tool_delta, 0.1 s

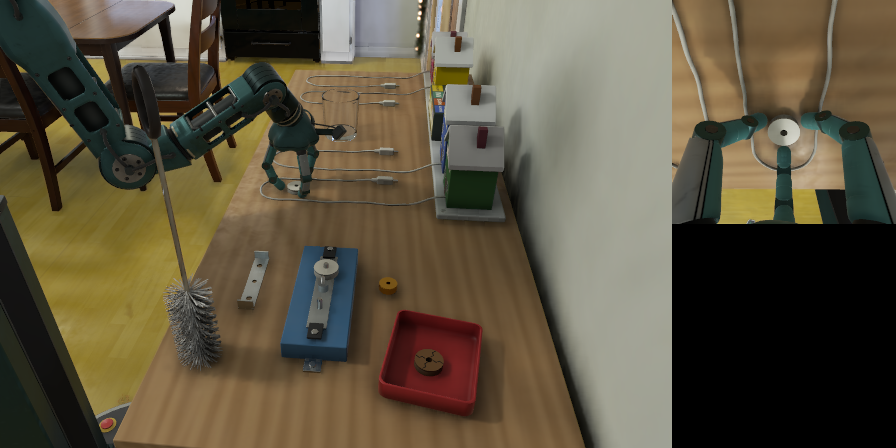R -87 569 977, 0 100 0, -58 0 -81, 46, tips 0 -32 152, 27 16 152, -27 16 152. Base. Camera 584, 0 57 82, 100 1 0

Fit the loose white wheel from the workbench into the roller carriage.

R500500501500500500499t500502500i499499500m501499500 B500500500
